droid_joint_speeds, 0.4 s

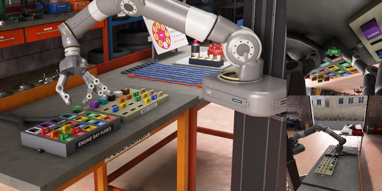R joints 41 61 -40 68 18 104 83, 422 -505 53, 15 39 -91, -93 36 0, 38, tips 0 -32 176, 30 116 165, 0 30 178, -30 125 157. Torso joints 773. Base. Camera 1146 989 563, -55 -79 -29, -82 58 -2

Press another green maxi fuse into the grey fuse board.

[0.00, 0.06, 0.01, 0.02, 0.08, -0.09, 0.02, 0.74, 0.000, 0.000, 0.000, 0.000, 0.000, 0.000, 0.000, 0.000, 0.000, 0.000, 0.000, 0.000, 0.000, 0.000, 0.000, 0.000]
